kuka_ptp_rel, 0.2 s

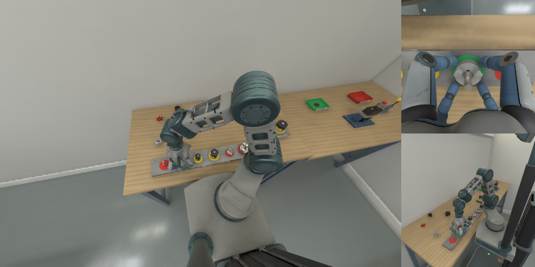R joints 49 -117 18 118 0 45 24, 297 188 35, 0 0 -100, 72 70 0, 64, tips 0 -42 157, 42 0 157, 0 41 157, -41 0 157. Torso joints 576. Base. Head -12 56. Camera 9 148 686, 54 -12 -83, -21 -98 0

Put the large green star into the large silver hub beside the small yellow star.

PTP_REL {A1 -0.12, A2 0.68, A3 -3.23, A4 -0.66, A5 0.01, A6 3.89, A7 -0.58}
GRIP(64.9)
SET_index({index_x -0.2, index_y 0.0, index_z 1.0})
